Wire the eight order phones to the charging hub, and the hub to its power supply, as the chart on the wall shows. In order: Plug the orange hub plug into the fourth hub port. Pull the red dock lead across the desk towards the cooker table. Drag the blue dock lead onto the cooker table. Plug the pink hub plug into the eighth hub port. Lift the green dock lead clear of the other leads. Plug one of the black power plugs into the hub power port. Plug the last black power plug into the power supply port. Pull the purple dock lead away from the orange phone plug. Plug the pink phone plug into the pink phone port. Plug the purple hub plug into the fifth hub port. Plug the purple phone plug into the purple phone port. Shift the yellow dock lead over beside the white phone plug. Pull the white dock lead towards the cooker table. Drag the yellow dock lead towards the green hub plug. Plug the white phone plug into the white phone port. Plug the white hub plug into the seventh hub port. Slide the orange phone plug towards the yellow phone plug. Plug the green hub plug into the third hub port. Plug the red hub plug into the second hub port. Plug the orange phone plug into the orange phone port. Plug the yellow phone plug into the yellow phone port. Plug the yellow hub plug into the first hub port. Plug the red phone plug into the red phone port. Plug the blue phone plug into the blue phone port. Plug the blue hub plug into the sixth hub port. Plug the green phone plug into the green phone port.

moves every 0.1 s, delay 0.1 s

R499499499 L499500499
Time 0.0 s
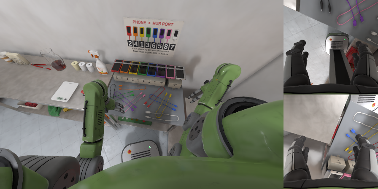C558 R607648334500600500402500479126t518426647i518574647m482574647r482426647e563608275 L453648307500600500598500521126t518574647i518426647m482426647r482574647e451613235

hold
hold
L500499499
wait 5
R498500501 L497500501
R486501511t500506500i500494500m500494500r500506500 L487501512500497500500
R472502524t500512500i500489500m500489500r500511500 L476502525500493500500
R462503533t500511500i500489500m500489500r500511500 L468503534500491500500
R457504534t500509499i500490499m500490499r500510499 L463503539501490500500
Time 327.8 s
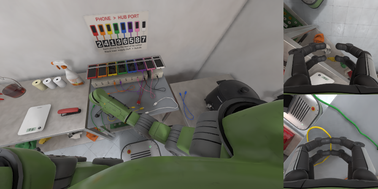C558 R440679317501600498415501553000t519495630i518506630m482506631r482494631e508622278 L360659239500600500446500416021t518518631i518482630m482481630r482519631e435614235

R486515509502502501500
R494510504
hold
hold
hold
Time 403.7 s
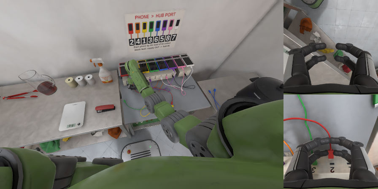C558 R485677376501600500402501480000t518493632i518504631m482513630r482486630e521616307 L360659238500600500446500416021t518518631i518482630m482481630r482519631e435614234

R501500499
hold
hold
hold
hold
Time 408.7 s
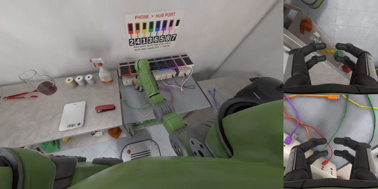C558 R504665366500600501452501412017t518483630i518516630m482516630r482484630e532619295 L359659238500600500446500416021t518518631i518482630m482481630r482519631e434614234

R533492492499457499500
R532493492500457499500
R531493492500457499500
R531494492500457499500
R530498492500459499500
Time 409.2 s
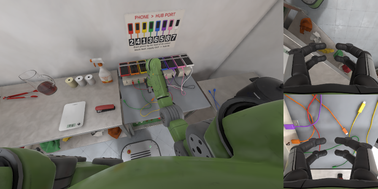C558 R521661362499600501530501405019t518482630i518517631m482517631r482482631e540615289 L359659239500600500446500416021t518518631i518482630m482481630r482519631e434614235

R527510493499463500500
R523522494499469500500e508499491 Le500501500
R515531496500482500500e505505492
R506533498
R501522499
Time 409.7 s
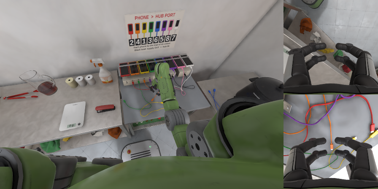C558 R533669359499600499578500438019t518482630i518517631m482517631r482482631e544615284 L359659239500600500446500416021t518518631i518482630m482481630r482519631e434615235

hold
hold
hold
hold
R495510491500499500500
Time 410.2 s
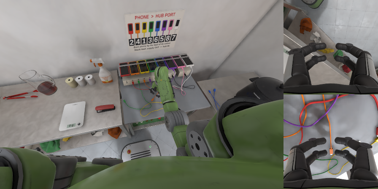C558 R533675359499600500578500438019t518482630i518517631m482517631r482482631e544617283 L359659239500600500446500416021t518518631i518482630m482481630r482519631e434614235

R490521484500498500500
R491525486
R496521493
R498513496
R498505496t500504500i500497500m500497500r500503500
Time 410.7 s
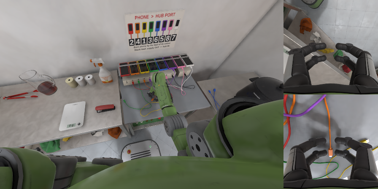C558 R530684355500600499579500439019t518482630i518517631m482517631r482482631e544621279 L359659239500600500446500416021t518518631i518482630m482481630r482519631e434614235

R499501497t500506500i500495500m500495500r500505500
Ri500495500m500495500r500505500
Rt500504500i500495500m500495500r500505500
Ri500495500m500495500r500505500
Rt500503500i500495500m500500499r500500499
